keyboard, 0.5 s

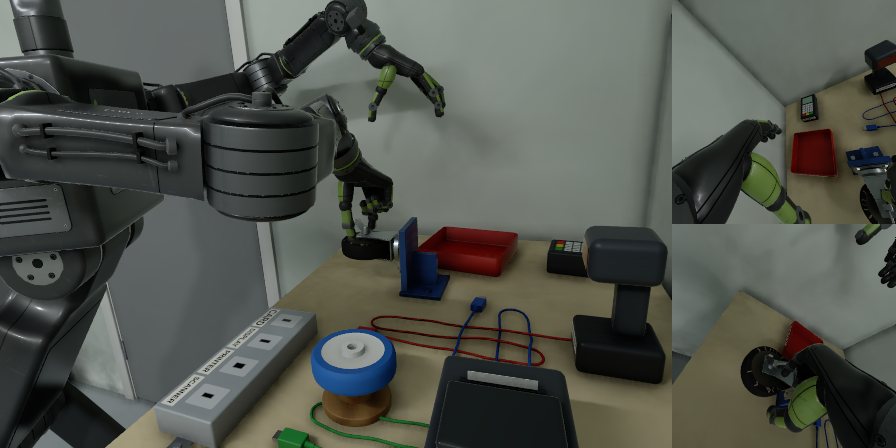R 30 222 735, 0 100 0, 63 0 77, 30, tips 15 14 124, 16 75 125, 6 44 74, -10 40 66, -22 39 60. L 135 37 860, 0 100 -1, -100 0 7, 96, tips 15 19 119, 21 -113 120, 4 -113 122, -13 -114 118, -28 -111 98. Base. Camera 351, -2 28 96, 100 8 0

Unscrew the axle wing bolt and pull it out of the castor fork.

R> a27 w31 q1 z2 index -1 3 0 L> w1
